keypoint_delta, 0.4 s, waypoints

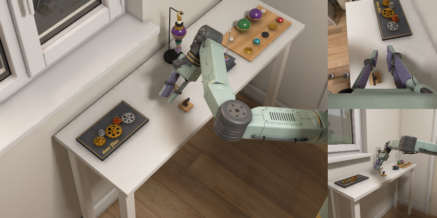R 32 1456 1207, -53 75 -39, -59 0 81, 24. Camera 1541, 1 79 62, 100 -1 0

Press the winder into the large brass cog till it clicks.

R563511541531501482517501469
